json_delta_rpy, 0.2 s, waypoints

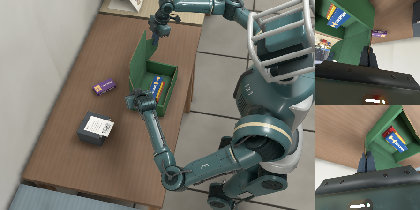R 583 -307 993, 24 22 -95, -78 63 -6, 2. L 582 -3 974, 53 -60 -61, 78 62 6, 2. Base. Camera 168 845 2222, 19 -54 -82, -96 -29 -3

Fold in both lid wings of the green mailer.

{"right": {"position": {"x": -7.6, "y": 5.8, "z": -2.1}, "rotation": {"roll": 0.9, "pitch": -0.5, "yaw": -9.2}, "grip": 0.00}, "left": {"position": {"x": -7.5, "y": -7.0, "z": -2.1}, "rotation": {"roll": -0.8, "pitch": -0.6, "yaw": 9.0}, "grip": 0.00}, "base": {"forward": 0.0, "left": -0.2, "turn_left": 0.0}}
